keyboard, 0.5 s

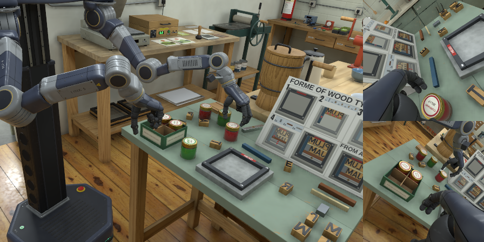R -70 474 857, 0 100 0, 71 0 71, 58, tips 15 10 125, 24 83 126, 6 84 126, -10 40 66, -21 39 60. L 261 523 1069, 0 100 0, -82 0 57, 58, tips 15 -10 124, 24 -83 125, 6 -84 125, -10 -41 66, -21 -39 60. Base. Camera 615, 5 46 89, 100 -10 0

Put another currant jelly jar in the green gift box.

R> x1 L> f19 w1
